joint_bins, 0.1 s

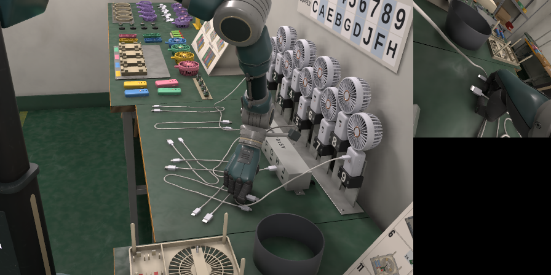R joints 1 75 -63 73 -89 65 -1, 110 -536 797, 0 1 -100, -99 15 1, 6, tips 18 32 105, 18 63 107, 6 44 74, -10 40 65, -21 39 59. Torso joints 878. Base. Camera -738 -602 1470, 85 17 -51, 22 -97 4

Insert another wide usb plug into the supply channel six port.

128 127 128 128 126 128 131 3 127 118 132 126 136 132 128 128 130 128 127 130 128 127 131 128 128 128 128
